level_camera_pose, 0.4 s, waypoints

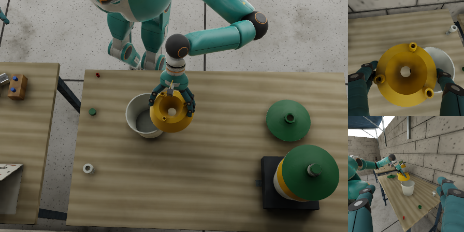R -530 932 699, 81 8 -58, -58 -2 -82, 126, tips 0 -75 146, 12 74 147, -12 74 147. L -56 1117 406, -12 87 -48, -97 0 24, 121, tips 0 70 146, 12 -65 148, -12 -70 146. Base. Camera 1318, -4 95 32, 100 4 0
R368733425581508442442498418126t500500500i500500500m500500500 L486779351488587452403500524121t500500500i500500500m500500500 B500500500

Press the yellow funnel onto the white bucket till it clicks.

L466781353487587453404500526106t500482503i500511502m500516503
